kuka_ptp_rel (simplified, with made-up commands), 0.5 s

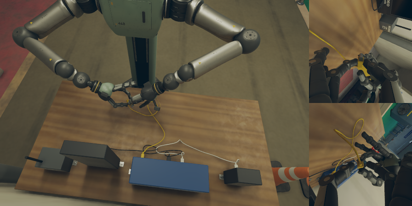R joints 67 53 -82 118 -30 8 21, 480 13 963, 10 87 -47, -65 42 63, 26, tips 0 -23 145, 23 99 133, 0 21 147, -23 103 129. L joints 94 59 -112 125 -20 1 -83, 488 42 964, 25 -78 -58, 47 -42 78, 8, tips 0 14 144, 23 -77 145, 0 -12 146, -23 -86 142. Torso joints 711. Base. Camera 877 180 1724, -47 -3 -88, -11 99 2

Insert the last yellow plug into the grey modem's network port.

R: PTP_REL {A1 -0.17, A2 -0.56, A3 -0.09, A4 -0.34, A5 0.09, A6 -0.31, A7 -0.12}
R: GRIP(16.0)
R: SET_thumb({thumb_x 0.0, thumb_y 4.8, thumb_z 0.1})
R: SET_middle({middle_x 0.0, middle_y -6.5, middle_z -0.2})
L: GRIP(0.0)
